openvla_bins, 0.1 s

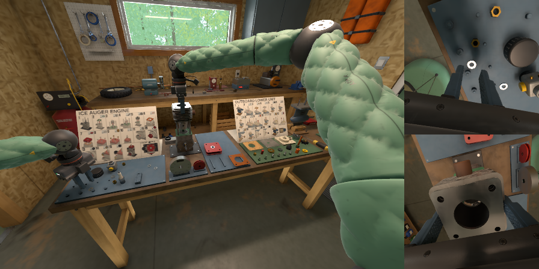R -112 -145 731, 0 86 50, 25 49 -84, 96. L -495 206 578, 0 86 50, 26 -49 83, 28. Base. Camera 517, 0 -86 -50

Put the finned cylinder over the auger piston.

128 132 130 128 128 128 195 128 128 128 128 128 128 65 128 128 128
